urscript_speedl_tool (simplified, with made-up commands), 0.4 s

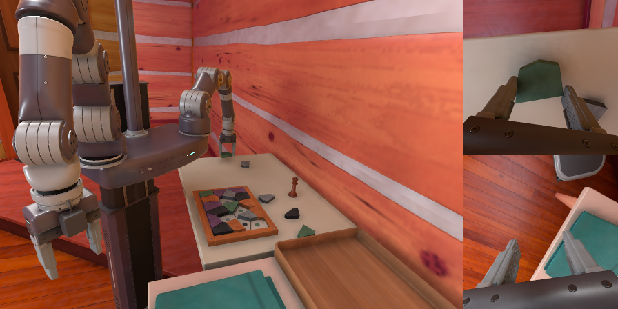R -269 362 351, -1 100 0, 60 0 80, 65. L 3 563 1396, 0 100 0, 100 0 5, 67. Base. Camera 614, 2 38 93, 100 -5 0

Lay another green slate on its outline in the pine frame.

right: speedl(in_tool([0.000, 0.000, 0.000, 0.00, 0.00, 0.00]), a=5)
right: rq_move(79)
left: speedl(in_tool([-0.151, 0.028, -0.035, 0.00, 0.01, 0.02]), a=5)
left: rq_move(95)
set_base([0.000, 0.000, 0.000])
